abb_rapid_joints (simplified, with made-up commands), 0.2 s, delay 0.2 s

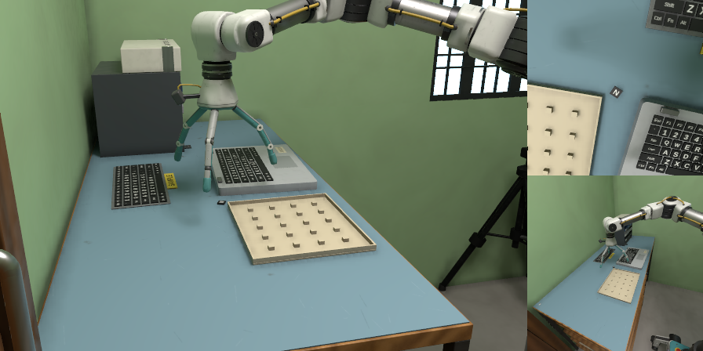R joints 117 39 -119 84 108 -77 147, 686 -282 68, 1 1 -100, -31 -95 -1, 175, tips 0 -125 183, 107 62 183, -107 62 182. Torso joints 286. Base. Camera 796 733 415, -19 -93 -33, -98 20 0
MoveAbsJ [117.0,39.2,-118.8,84.3,108.2,-77.2,146.9], v10, fine, tool0;
g_MoveTo 174.9;
Set_thumb [0.0,-124.9,182.8];
Set_index [107.4,61.8,182.6];
Set_middle [-107.2,61.9,182.4];
Set_torso [286.4];
Set_base [0.0,0.0,0.0];

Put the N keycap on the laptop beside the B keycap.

MoveAbsJ [117.1,39.3,-119.1,84.4,108.2,-77.7,148.9], v10, fine, tool0;
Set_thumb [0.0,-124.3,182.7];
Set_index [107.7,61.9,182.5];
Set_middle [-106.8,62.8,182.6];
Set_base [0.1,0.1,0.0];
